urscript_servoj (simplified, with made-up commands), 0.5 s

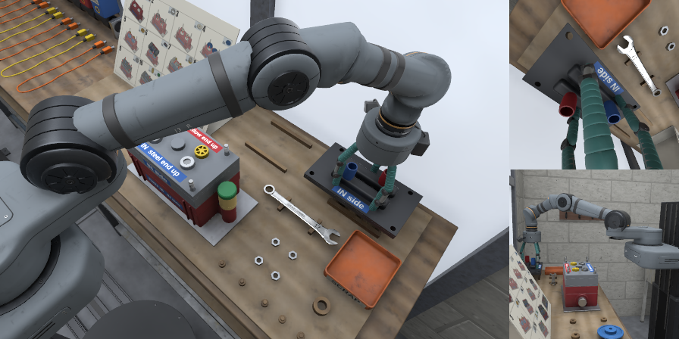R joints 1 34 66 48 -22 78 34, 630 -291 939, -1 0 -100, -100 2 1, 95. Torso joints 838. Base. Camera 155 -365 1560, 46 37 -81, 65 -76 2
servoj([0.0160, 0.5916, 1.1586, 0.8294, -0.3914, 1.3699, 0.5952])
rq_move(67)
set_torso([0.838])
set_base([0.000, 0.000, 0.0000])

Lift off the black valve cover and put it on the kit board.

servoj([-0.0024, 0.6147, 1.2369, 0.8232, -0.3509, 1.2655, 0.6326])
rq_move(84)
set_base([0.000, 0.000, 0.0003])
